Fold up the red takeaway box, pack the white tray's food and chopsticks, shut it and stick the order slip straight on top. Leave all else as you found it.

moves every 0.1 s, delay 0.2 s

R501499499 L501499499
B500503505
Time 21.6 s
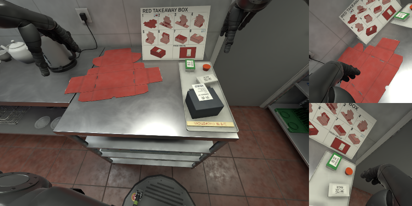C552 R556546351500600500528500596096t515488623i521606624m504606625r487607622l472604602e599534276 L432543326500600500472500404096t515512623i521394624m504394625r487393622l472396602e368528260 E516544

B501512517
B502525533
B502536549
B502544560
B502549567
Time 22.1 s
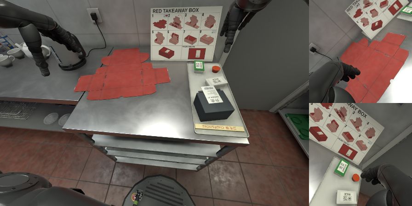C552 R556547351499600500528500596096t515488623i521606624m504606625r487607622l472604602e599534274 L432542326499600500472500404096t515512623i521394624m504394625r487393622l472396602e368528262 E516544

B502550568
B502548566
B501542559
B501535548
B501524534
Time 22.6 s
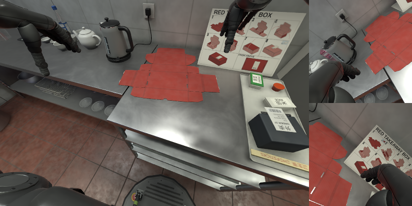C552 R556546350500600500528500596096t515488623i521606624m504606625r487607622l472604602e603534272 L432543325500600500472500404096t515512623i521394624m504394625r487393622l472396602e372528262 E516544

B501511516
L505497498
hold
hold
hold
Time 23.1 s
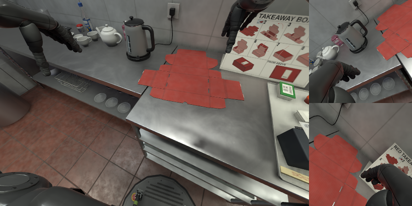C552 R557546350500600500528500596096t515488623i521606624m504606625r487607622l472604602e600534276 L433543325500600500472500404096t515512623i521394624m504394625r487393622l472396602e368526260 E516544

hold
hold
R502499498
hold
hold
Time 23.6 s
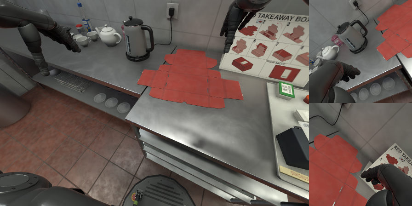C552 R556546351500600500528500596096t515488623i521606624m504606625r487607622l472604602e599534276 L432543326500600500472500404096t515512623i521394624m504394625r487393622l472396602e368528260 E516544

hold
hold
E488496
E466488
E443479
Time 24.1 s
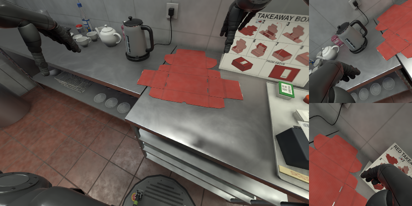C552 R556546351500600500528500596096t515488623i521606624m504606625r487607622l472604602e599534276 L432543325500600500472500404096t515512623i521394624m504394625r487393622l472396602e368528260 E516544

E437477
E453483
hold
hold
hold
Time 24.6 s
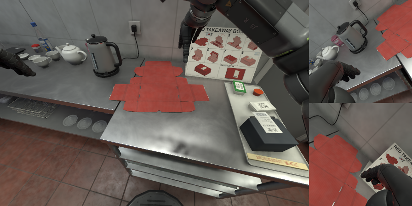C547 R524548360500600500503500600096t515488623i521606624m504606625r487607622l472604602e584536299 L410544305500600500497500400096t515512623i521394624m504394625r487393622l472396602e364529225 E501539

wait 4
Ri499500500m500495500r500499500
Ri497500500m500471496r500482501l500495503
Ri496500500m501447477r501452490l503467506
Ri495500500m502448460r502438461l507440489
Rm502470456r502458450l507444460
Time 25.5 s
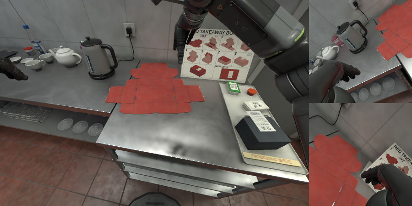C546 R522548360500600500501500600096t515488623i520606624m504596625r487601622l472603603e582536300 L409544303500600500499500400096t515512623i521394624m504394625r487393622l472396602e364529223 E500538

Rr501484463l502472455
Rm500499489r501498482l501495473
Rm500500497
Rr500500495l501500498
Rr500500498l501500498
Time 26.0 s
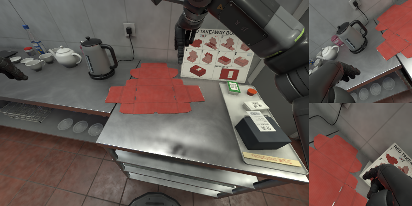C546 R522548360500600500501500600072t515488623i515605624m506544576r490540573l478538566e582536300 L409544303500600500499500400096t515512623i521394624m504394625r487393622l472396602e364529223 E500538

Li499500500m500508500r500503501
Rl500500498 Li497500500m500530494r500525500l501510505
Rr500501499 Li495500500m501553474r501555484l504540505
Li495500500m502550454r502558458l507562483
Rl500501499 Lm502528458r502536447l506550456
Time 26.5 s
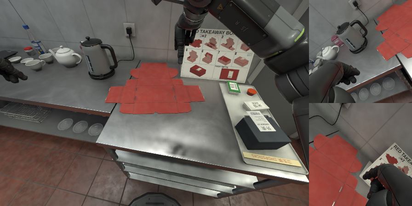C546 R522548360500600500501500600072t515488623i515605624m506544574r490540567l479538561e582536300 L409544303500600500499500400092t515512623i519394624m504416622r487411623l473403606e364529223 E500538

Lm501508476l503522457
Ll500501478
Lr500500496l501500494
Ll501500498
hold
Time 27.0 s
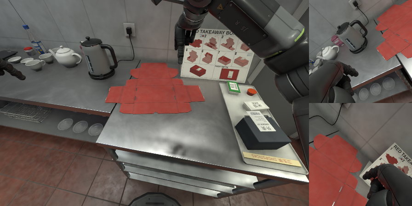C546 R522548360500600500501500600072t515488623i515605624m506544574r490541566l479539560e582536300 L409544303500600500499500400072t515512623i515395624m506456575r490460568l479461564e364529223 E500538

L500499500l500500498
L498499502501500499500l500500498
L495499505501500497500
L490499508502501494500l500500499
L487500512503501493500e494523506
L483502516504502492500e495525508
L482505520504502491500e495528509
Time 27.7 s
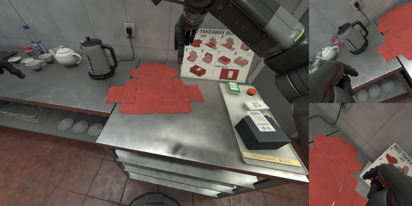C546 R522548360500600500501500600072t515488623i515605624m506544574r490541566l479539560e582536300 L407545305504600501499501400072t515512623i515395624m506456575r490460566l479461561e363533224 E500538

L481508524504503489500e496533517
L481513529504504489500
L482518534504504489500e499540525
L486524539504505489500e503543532
L492528544504507490500
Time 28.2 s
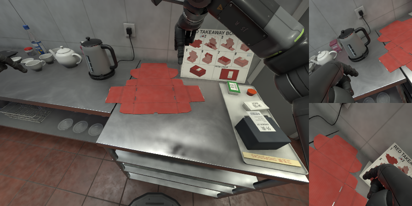C546 R522548361500600500501500600072t515488623i515605624m506544574r490541566l479539560e583536300 L398548317521597506495508400072t515512623i515395624m506456575r490460566l478461560e361548230 E500538

L500533548503508491500
L510536553503509492500
L522539556503511494500e522531549
L534539557503513497500e527524551
L546537556503514500500e532519553
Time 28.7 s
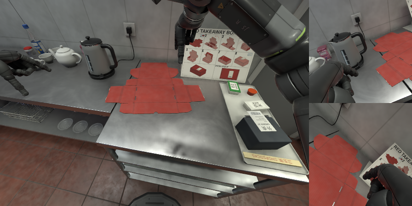C546 R522548360500600500501500600072t515488623i515605624m506544574r490541566l479539560e583536300 L395561336538592508486514402072t515512623i515395624m506456575r490460566l478461560e366568250 E500538

L556535555503515502500e538514555
L566531552503516505500e543507555
L572526548504517508500e547499553
L576521542506518511500e549493550
L575516535507518513500e550488544
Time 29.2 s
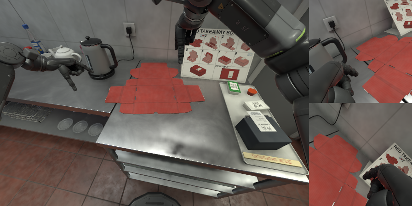C547 R522548360500600500501500600072t515488623i515605624m506544574r490541566l479539560e583536300 L419582367541591500460518410072t515512623i515395624m506456575r490460566l478461560e383577277 E500538

L574510529507517514500e551484540
L571505525508517515500e552480535
L565502520509516516500e550478529
L559498515509515517500e548476523
L552495512509513517500e546476518
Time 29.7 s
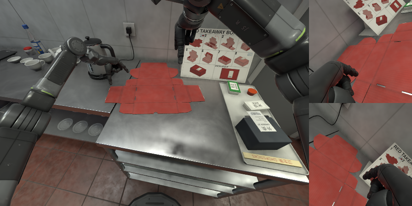C547 R521548360500600500501500600072t515488623i515605624m506544574r490541566l479539560e582535299 L455590384520598499431514429072t515512623i515395624m506456575r490460566l478461560e408570298 E500538

L544493509509512515500e542478513
L538492507509511514500e538480509
L530491505508509512500e532482506
L524492504507507511500e527485504
R500499499 L517492503506505509500
